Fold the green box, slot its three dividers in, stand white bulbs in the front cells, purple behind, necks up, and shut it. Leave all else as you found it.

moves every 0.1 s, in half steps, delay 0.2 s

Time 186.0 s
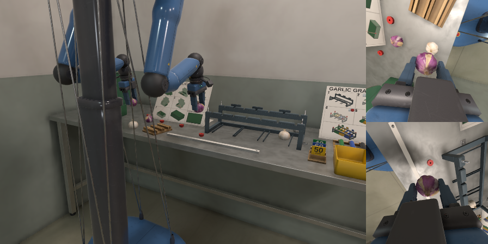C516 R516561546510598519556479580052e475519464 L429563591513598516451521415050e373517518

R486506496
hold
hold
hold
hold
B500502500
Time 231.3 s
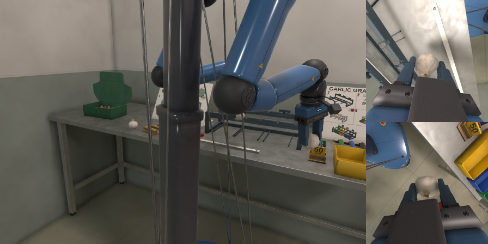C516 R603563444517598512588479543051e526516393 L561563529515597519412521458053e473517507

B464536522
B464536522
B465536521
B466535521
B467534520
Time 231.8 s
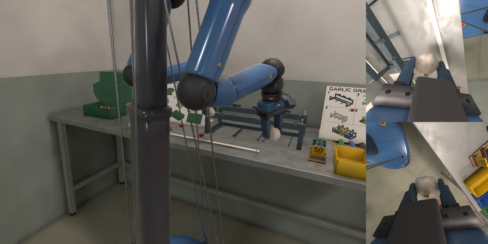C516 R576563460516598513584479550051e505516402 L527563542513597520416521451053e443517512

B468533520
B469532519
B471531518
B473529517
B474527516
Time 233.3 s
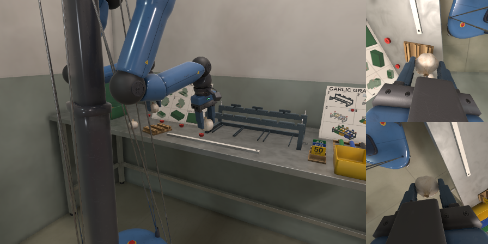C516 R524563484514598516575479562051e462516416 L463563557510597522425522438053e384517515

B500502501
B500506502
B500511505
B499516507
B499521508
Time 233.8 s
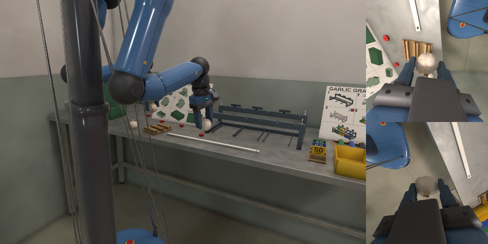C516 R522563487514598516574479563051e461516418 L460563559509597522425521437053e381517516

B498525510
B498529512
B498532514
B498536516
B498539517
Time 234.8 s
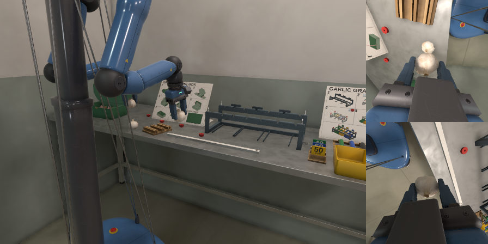C516 R493563523512598517567479571051e440516448 L423563588507597523433521429053e350517536

B496553523
B496555523
B497555524
B497555524
B497555524
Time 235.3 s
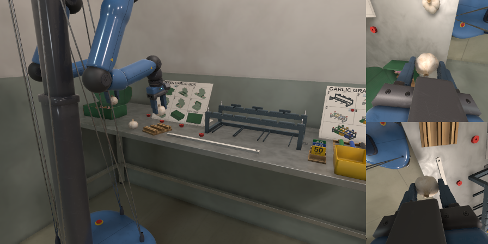C516 R467563548510598518560479577051e421516469 L392563607505597523439521423053e324517549

B497555523
B497553523
B496552522
B496550521
B497548521
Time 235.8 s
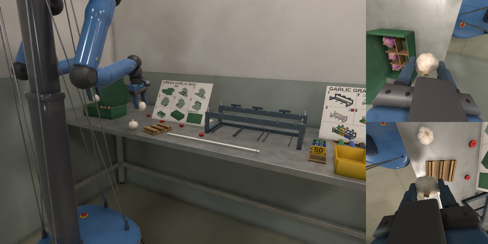C516 R440563572509598519553479582051e401516489 L359563623503597524446521418053e296517559

B498546520
B498543519
B498540517
B498537516
B498533514
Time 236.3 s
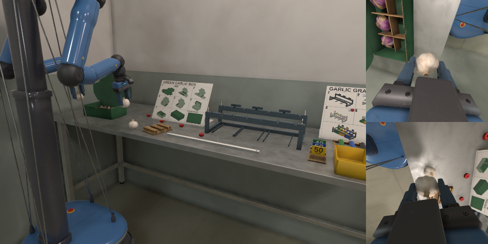C516 R415563589507598520547479586051e383516503 L331563635501597524453521415053e273517566

B498529512
B499525510
B499521509
B499516507
B499511505
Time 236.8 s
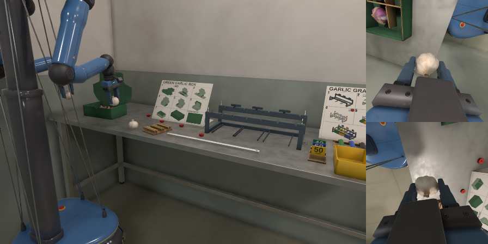C516 R399563599507598520543479588051e371516512 L313563641500597524457521412053e259517569

B500507503
hold
hold
R500500504 L508500503
R490506534496500502500 L530506521494500501500
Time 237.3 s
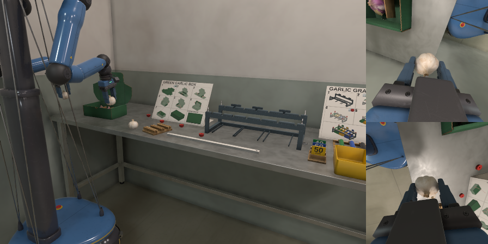C516 R396563601506598520542479588051e368516514 L310563642500597524458521412053e255517570

R475512569493500503500 L556514542489500501500
R467516593489500505500 L578518560486500502500
R466518605489500505500 L588522569484500503500
R465518608490498507500 L592522571483500501500
R463516604490498507500 L591520565483500501500
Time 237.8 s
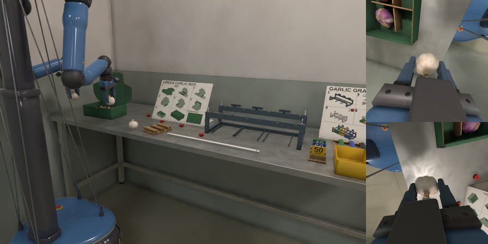C516 R389567620503599514543486589051e379524534 L325567654498599514457512410053e273525589

R462514602489500505500 L577520554485498501500
R462516598489500505500 L563524543489498501500
R467518584492500506500 L538540528496500500500
R475524568494500505500 L517554512497500499500
R485540538 L504554503
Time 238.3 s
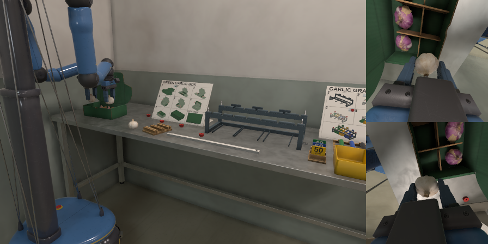C516 R380572647498600503543498590051e381526566 L344575668496600502458500409053e292526609

R493552514 L500546500
R498552501 L502536499
R502544499 L504524505
R504532503 L509512518
R504522509 L510502526
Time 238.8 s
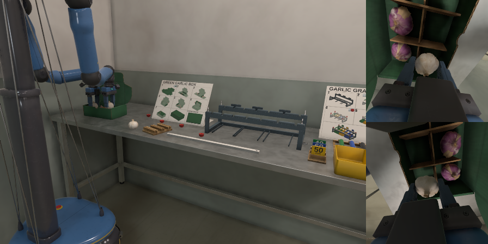C516 R378585653497600502542500591051e381525572 L346587669497600501458500409053e293526610

R509512518 L509498518
R511502523 L502500504
R508498516 L494498487
R501498502 L490498478
R494496487 L490504478
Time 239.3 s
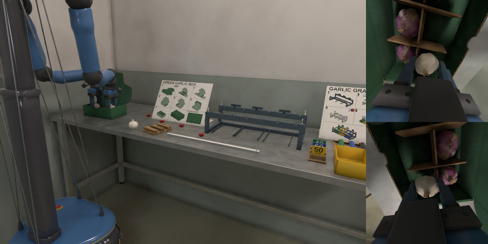C516 R380588657497600502542500591051e381524576 L347588671497600501458500409053e294525612

R489498477 L493512486
R491506480 L497522495
R495514489 L500530500
R498524496 L501530502
R500532500 L501524502
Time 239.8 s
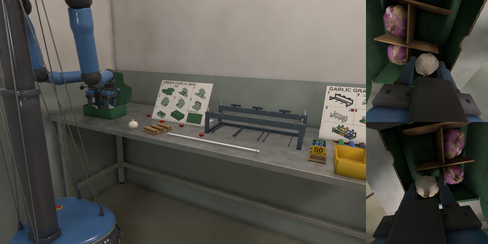C516 R378589653497600502542499591051e381525572 L345592668497600501458500409053e293526610

R500530500 L500512500
R500524500 L500502500
R500512500
hold
hold
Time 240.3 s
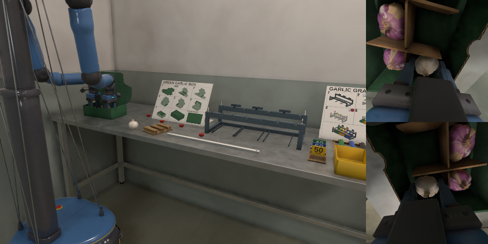C516 R378596653497600502542500591051e381525573 L345595669497600501458500409053e293526610

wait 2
R498500501
L498500501
hold
R500498500
hold
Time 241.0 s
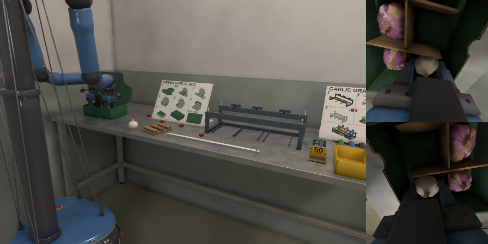C516 R378596653497600502542500591051e381525573 L345596669497600501458500409053e293526610

R500498500500500500505 L502500499500500500505
hold
L500498500
R500500500
hold
hold
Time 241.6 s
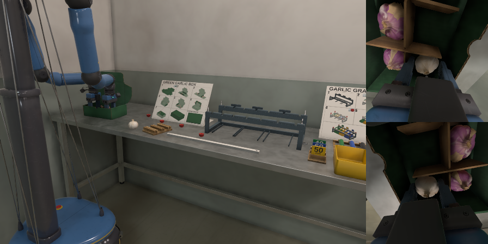C516 R378596653497600502542500591056e381525573 L345595669497600501458500409058e293526610

R500494500 L500496500
R500470500 L500470500
R500444500 L499440498
R499426498 L498420496
R502420495 L495416494502494499500
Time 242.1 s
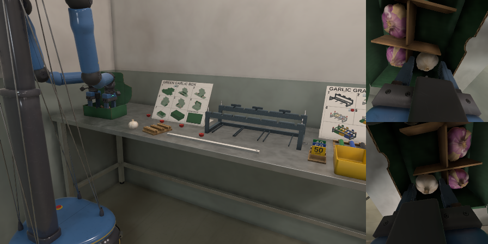C516 R378589654497600502542499591056e381525572 L345589669497600501458500409058e292526610

R513434485499498503500 L482428484503474496500
R526456470500496504503 L465446473501454493500
R544480448501496506500 L453464462502440490500
R559500428502494508505 L448478456504432489500
R568510414503492510500 L445482453504428489500
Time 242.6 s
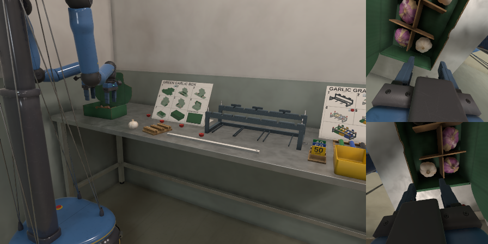C516 R385575645493600503540500592061e382526566 L337571662502600504494504400058e285527602

R572512410504492509500 L445482455504428489497
R574512409504492509500 L444484458504428489500
R574514409503492510505 L444486458505428487500
R575514411503492510500 L444484458505428487500
R577514410502492508500 L444484458504430489500
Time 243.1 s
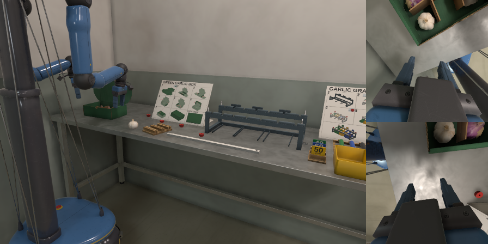C516 R403578623483598505533500594066e378526548 L323567651509599511554505416055e270524583

R576512408502492508500 L446484461502434490500
R574512409503492510504 L453486467503442492500
R572514415503492510500 L473492480502464495500
R564512425501494506500
R539508457499496503500
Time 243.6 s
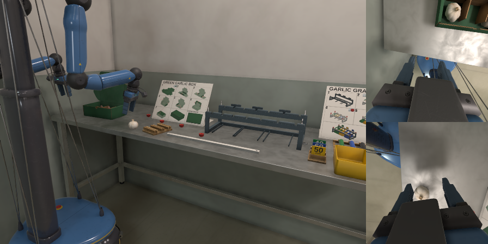C516 R423581598473596508526500596070e373526548 L310563642509598519590500456055e260517566

R515504486
hold
hold
hold
hold
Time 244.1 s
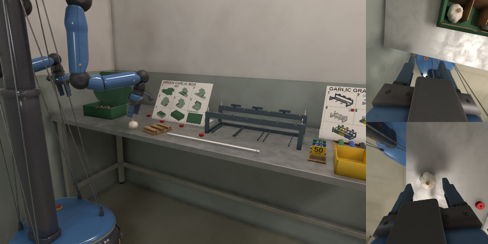C516 R428582592472596507525500597070e374526550 L311563642509598519590500457055e260517566

R503522501
R505544502500500500497
R504552500
R504552500
R503544501
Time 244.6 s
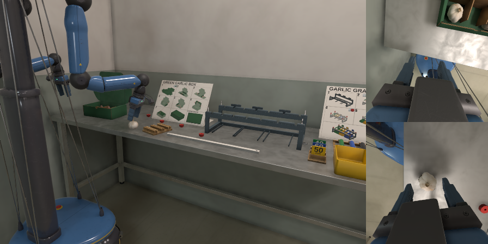C516 R429590592471596507524500597070e375527551 L311563642509598519590500456055e260517566

R502532499
R500516500500500500497
hold
hold
R500500500500500500497
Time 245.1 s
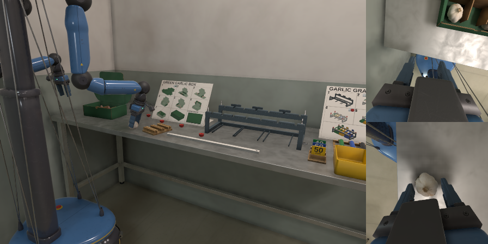C516 R429597593471596507525500597064e377527551 L311563642509598519590500456055e260517566

hold
R500500500500500500497
hold
R500498500500500500497
hold
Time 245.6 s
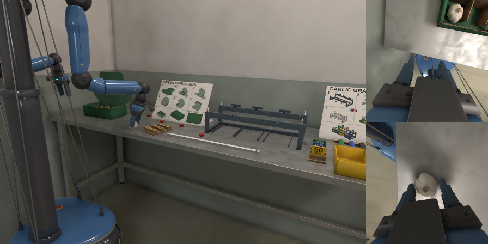C516 R429597593471596507525501597058e377527551 L311563642509598519590500456055e260517566

R500500500500500500497
hold
R500500500500500500497
hold
R500500500500500500497
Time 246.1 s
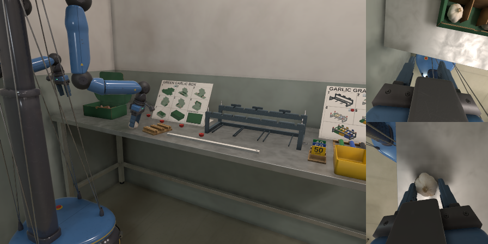C516 R429597593471596507525501597048e377527551 L311563642509598519590500456055e260517566

hold
R500498500502500499497
hold
R499500498
hold
hold
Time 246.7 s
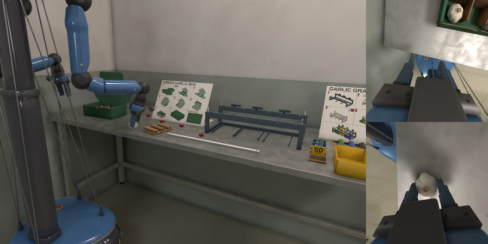C516 R429597593472596508525500597048e376527551 L311563642509598519590500456055e260517566

R500472500
R499444503
R496428506498502501500
R488426512
R473442531500502500500
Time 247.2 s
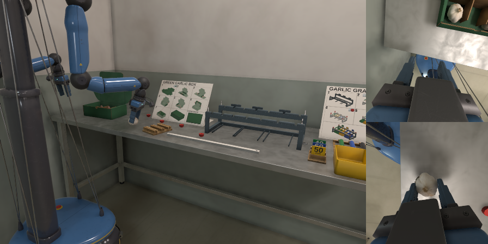C516 R429587593472596507525500597048e375526551 L311563642509598519590500456055e260517566

R456464552500504500500
R439476571500504500500
R427482584500506500500
R421484589501508502500
R421482591501508502500
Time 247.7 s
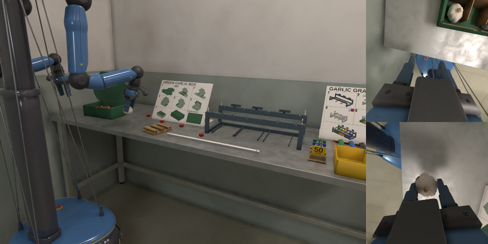C516 R415577608473596507529501596048e375526548 L311563642509598519590500457055e260517566

R421482591501506502500
R420484592501506502500
R420484592501508502500
R420486592503508501500
R416490589503506501500
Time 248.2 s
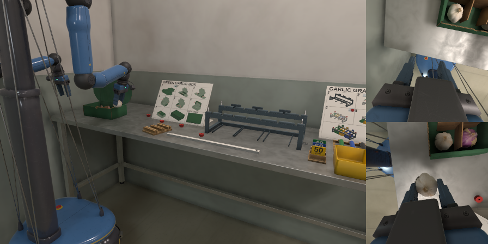C516 R394572633473596509535501594048e381527554 L311563642509598519590500457055e260517566

R412496584501506502500
R407502580501508502500
R408506573501508502500
R423514557
R444524540503504501500
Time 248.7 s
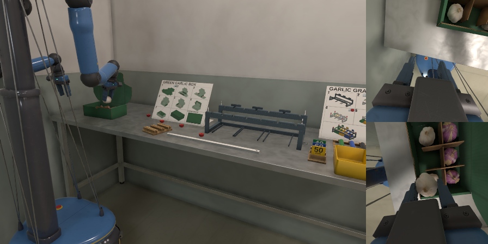C516 R369572655474596511541501591048e382525569 L311563642509598519590500457055e260517566

R470544521
R488562508
R498564501
R500558500
R501548502500500500500
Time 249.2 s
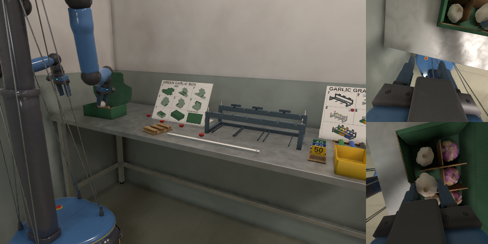C516 R361584660473596512542500591048e380525573 L311563642509598519590500456055e260517566

R501540502
R503534501
R502528499
R500516500
R500504500
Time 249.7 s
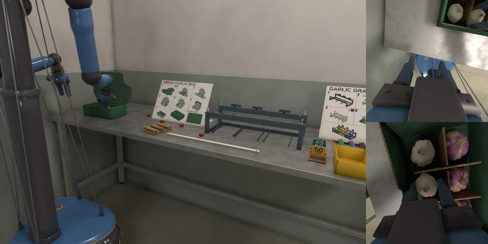C516 R361596661473596512542501591048e380524575 L311563642509598519590500456055e260517566

hold
hold
R500500500500500500505
hold
R500498500
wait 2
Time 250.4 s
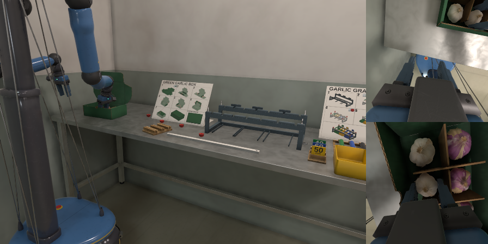C516 R361596661473596512542501591050e380524575 L311563642509598519590500456055e260517566

hold
R500496500 L503498505503504501497
R500472500 L512486534505522502500
R500446500 L523472567511542504500
R500430500 L531464587514556507500
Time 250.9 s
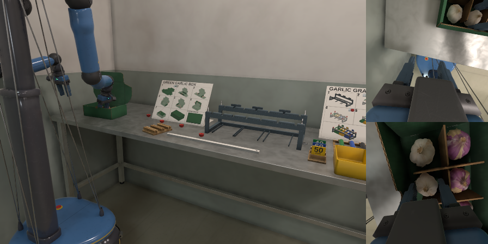C516 R361593661473596512542500591053e380524575 L312562645510597520587501450055e262518568

R504422500 L535462596515564508500
R516416501504500498500 L537460600515566508500
R531414501507500497497 L537458600516568506497
R555416498512502492500 L536460598516568506500
R573418496517502490500 L538460597517566507497
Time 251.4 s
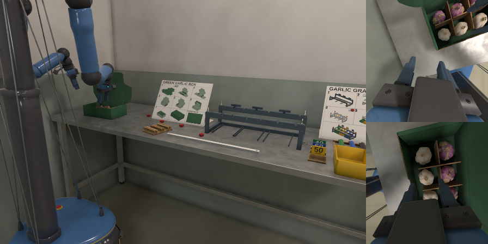C516 R365572661475596515543497590053e381525572 L321551671518595525544515411049e279526590

R582420496519500489500 L538460597517566507500
R586420499519500489497 L539464595514566507500
R589420500519502489500 L536478585510562506500
R587424501519502489500 L534494570503556507500
R583436507515500489500 L528512549495544509500
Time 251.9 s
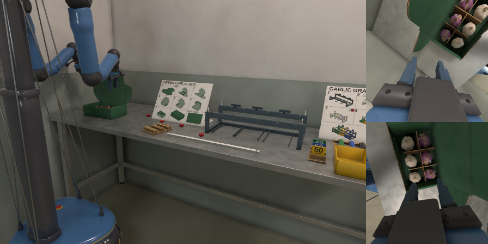C516 R387549660485593532543477588047e384525569 L331542697528593523483528405046e290525618

R578454516508500489500 L522522527493530508500
R564486527497502493500 L511516510495516504500
R547516533489502496500 L503504501499504503500
R535530536486500498500
R527530534484500499500
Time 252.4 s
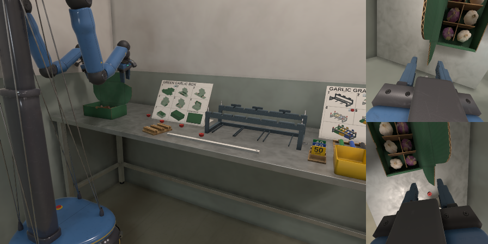C516 R406541665491593535541471587047e389523577 L336546704526596512459523412046e295521629

R514518520
R503506507497502499500
hold
hold
hold
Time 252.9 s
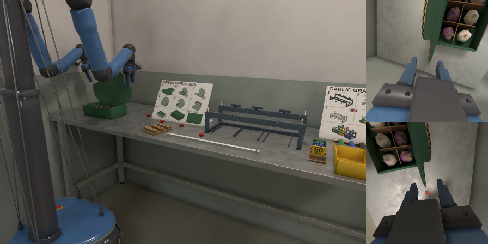C516 R410546670492596528542478588047e391521584 L336546704526596512459523412046e295522629

L500500500
R498510501496500502492 L502512499495500503493
R496530502487498506500 L504530498487500506500
R495544503482498509485 L506544499481500507486
R493550503480500509500 L507550497479500508500
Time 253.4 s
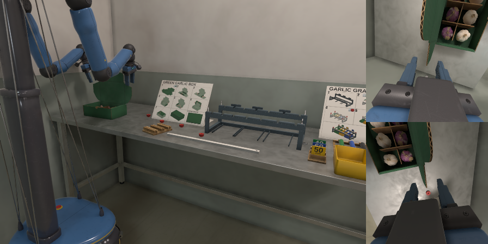C516 R409549670490597524542482589047e391520585 L336548704524597508459518411046e295521630

R492550502480500509488 L507550497478500510480
R492546502480500509500 L507548497480500509500
R494532501486500507500 L505532497486500507500
R497512499 L501514497
hold
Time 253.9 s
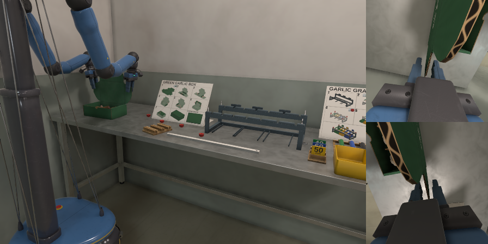C516 R407561671482598506542502591026e393517592 L338561703517598490458498409026e299518636

R501498497500500500500
R500500500500500500474 L499498498500500500474
R500500500
hold
hold
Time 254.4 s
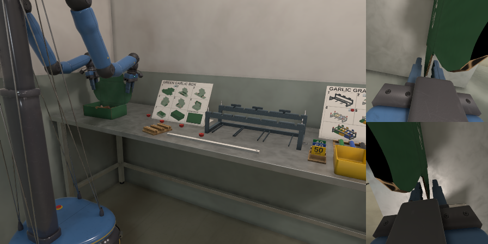C516 R407561671482598506542502591018e394517592 L338562703516598489458497409019e299518637

hold
hold
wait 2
R498500496499510498500 L498498496500490500500
R497500493499522498500 L497498493500478500500
R492500488499538498500 L495498485501462502500
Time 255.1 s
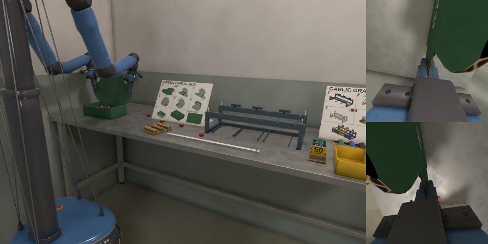C516 R407561671482598506543502590006e393518592 L338562703516598490459497409006e298518636

R488500484501554497500 L494498478501448502500
R482500480503568496500 L498498472503432501500
R476500478503578496500 L501498469504422500500
R471500481504584498500 L504498467504418498500
R469502486504586498500 L509500467504414498500
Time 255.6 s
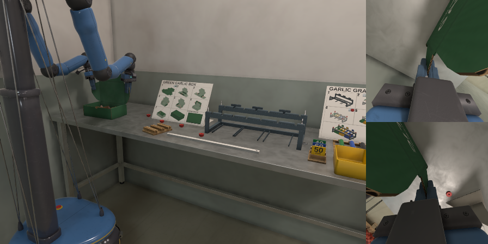C516 R404561667488598515580500560006e389522582 L337561698519598501506499400006e295523625

R469502490506586499500 L514502469503414496500
R468504493508582498500 L515502471506420495500
R471504494511572499500 L514502473507428492500
R473506495514560498500 L513504476508438489500
R479508492519548498500 L510506480512452488500
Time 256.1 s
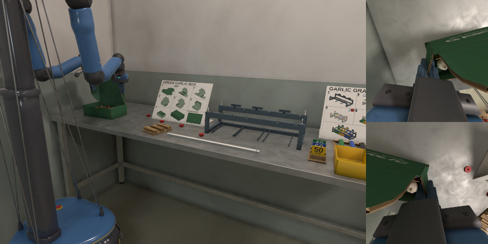C516 R396562664505597524599498485006e383525572 L340562690515597520575502434006e291526611

R481510489522534496500 L506508480515466486500
R484514485525520492500 L499512479522480485500
R488518484528510489500 L494516478526490485500
R491520480531502485500 L492518479529498486500
R492522479531500485500 L491520480531500485500
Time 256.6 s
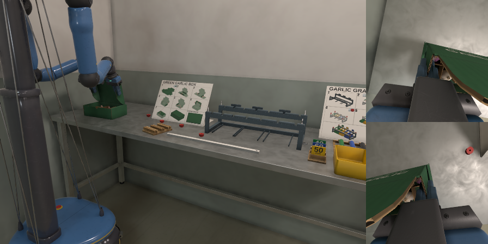C516 R391565661520590539588501452006e381527557 L341565684518590541593498463006e281527597

R491524482531500485500 L491522482529500486500
R492524484529500486500 L492520484527500487500
R496520487525498488500 L494518487525502488500
R497518490521496488500 L494516492521504492500
R498514492514498491500 L497512493515502495500
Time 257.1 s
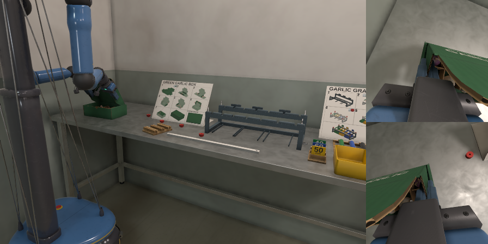C516 R389571656531570564588504453006e383526540 L339571679529570565593496462006e267524583

R497510495509500496500 L497508495509500496500
R499506498505500497500
hold
hold
L500500500500500500512
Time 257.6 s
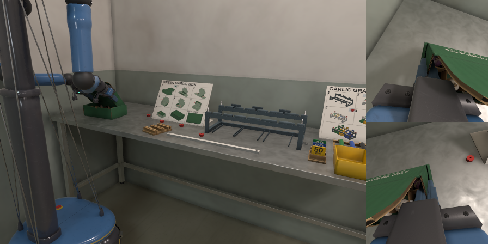C516 R388573655533563570589503455006e385525536 L338573678532563571592497461006e264522580

hold
hold
hold
L498496496
L492482479
L484466461
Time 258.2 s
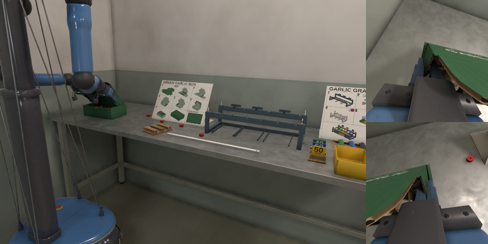C516 R388573655534563570589503455006e385525536 L338573678532563571592497461018e264522580

L477454451
L472450451498500501500
L469452473495502504500
L465454497492504506503
R500500500 L468450517487504511500
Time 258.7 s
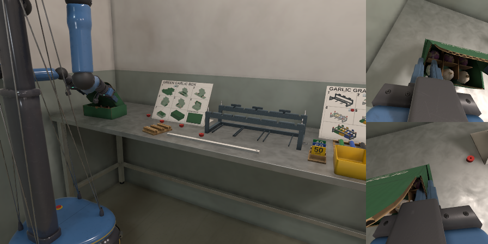C516 R388573655534563570589503455006e385525536 L332561667532565570592497461018e254517573

L479446530484504512508
L500442542477504513500
L519442549473502513512
L532448540475500512500
L541460525478500510507
